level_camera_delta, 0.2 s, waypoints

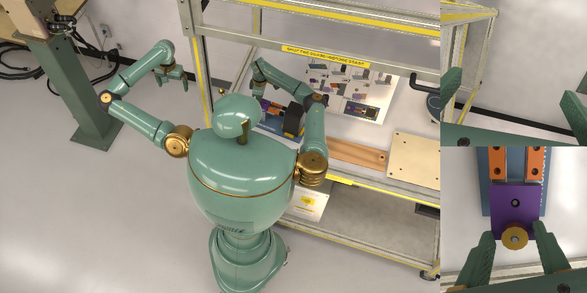R 89 1411 1156, -1 100 -1, -26 -1 -97, 42. L -290 1250 1119, 0 100 0, -96 0 28, 110. Base. Camera 1539, -6 84 54, 100 7 0

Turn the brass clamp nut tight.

R480430470500500500542 L500499500 B500500500
